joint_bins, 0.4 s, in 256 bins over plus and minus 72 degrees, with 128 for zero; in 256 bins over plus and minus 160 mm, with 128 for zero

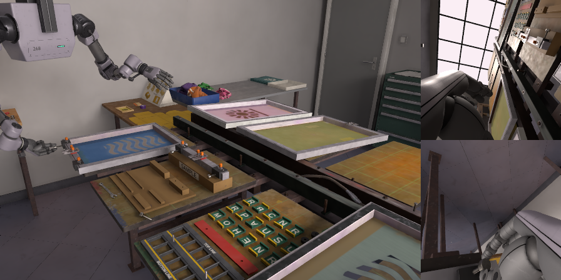R joints -43 5 105 69 -79 110, 87 -76 15, 38 92 0, -59 24 -77, 4, tips 13 32 124, 21 57 126, 5 45 63, -12 42 56, -28 40 52. L joints -24 35 132 -11 -51 4, 427 413 282, 42 53 -74, -90 36 -26, 96, tips 15 12 123, 26 -105 124, 5 -106 125, -16 -106 122, -40 -102 103. Torso joints 707. Base. Camera 1662 -883 668, -54 76 -36, 81 58 0

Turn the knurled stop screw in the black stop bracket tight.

153 133 90 164 89 184 1 130 128 128 128 128 128 128 128 128 128 129 128 128 129 127 128 128 128 128 128 128 255 128 128 128 128 128 128 128 128 128 128 128 128 128 128 128 128 128 128 128
